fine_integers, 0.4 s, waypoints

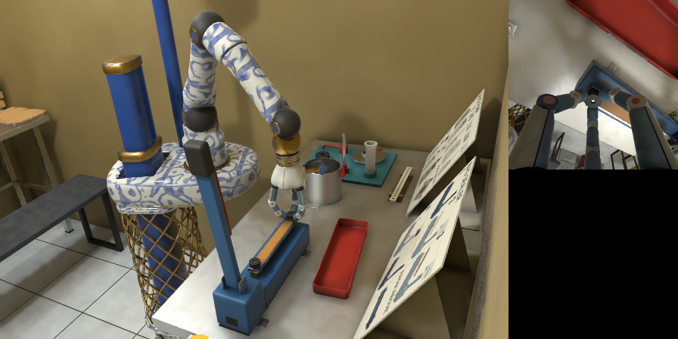R 369 -311 903, 0 0 -100, -23 -97 0, 21, tips 0 -18 146, 15 10 146, -17 9 146. Base. Camera 476 -1286 1533, -17 88 -45, 98 15 -10
36868,-31109,90300,-31196,3674,-32,2082,0,-1814,14597,1520,952,14555,-1715,856,14579,0,0,0

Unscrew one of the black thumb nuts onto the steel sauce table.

36774,-31183,90386,-29873,-9733,-13,587,0,-699,14089,244,73,13861,-207,120,13800,22,-7,0
